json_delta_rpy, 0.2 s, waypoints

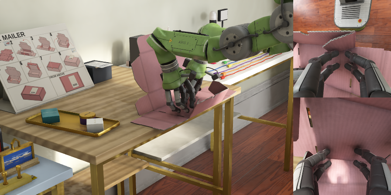R 542 -31 805, 36 9 -93, -23 97 1, 60, tips 18 -37 147, 18 38 146, -18 38 147, -18 -38 147. L 463 90 809, -16 -29 -94, -6 96 -28, 13, tips 18 14 147, 18 -16 147, -18 -14 147, -18 14 147. Base. Camera -415 1338 1316, 61 -73 -29, -77 -64 -3

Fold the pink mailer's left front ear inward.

{"right": {"position": {"x": -1.9, "y": -1.6, "z": -21.0}, "rotation": {"roll": -0.5, "pitch": 0.0, "yaw": -0.1}, "grip": 0.50, "thumb": {"thumb_x": 0.4, "thumb_y": 0.4, "thumb_z": 1.1}, "index": {"index_x": 0.0, "index_y": 2.2, "index_z": 2.3}, "middle": {"middle_x": 0.0, "middle_y": 0.3, "middle_z": 0.0}, "ring": {"ring_x": 0.0, "ring_y": -0.3, "ring_z": 0.0}}, "left": {"position": {"x": 12.5, "y": 25.6, "z": -1.0}, "rotation": {"roll": -6.6, "pitch": -1.7, "yaw": 1.1}, "grip": 0.11, "thumb": {"thumb_x": 0.0, "thumb_y": 0.8, "thumb_z": 0.1}, "index": {"index_x": 0.0, "index_y": 0.2, "index_z": 0.2}, "middle": {"middle_x": 0.0, "middle_y": 0.1, "middle_z": 0.0}, "ring": {"ring_x": 0.0, "ring_y": -0.1, "ring_z": 0.0}}, "base": {"forward": 0.3, "left": -0.2, "turn_left": 0.0}}
